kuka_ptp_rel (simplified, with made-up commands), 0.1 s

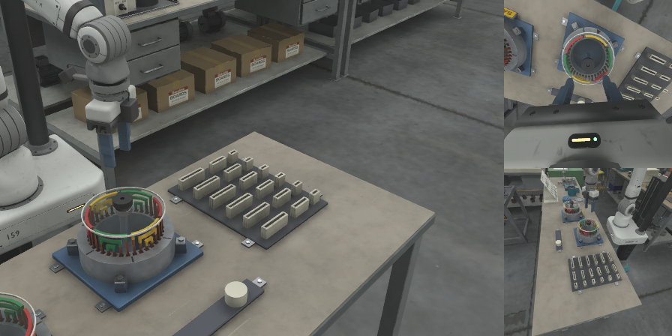R joints -18 -4 118 0 65 166, 405 113 1114, 0 0 -100, -53 85 0, 55. Torso joints 485. Camera 1246 -345 1675, -60 59 -54, 68 73 3

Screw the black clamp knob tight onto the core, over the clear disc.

END
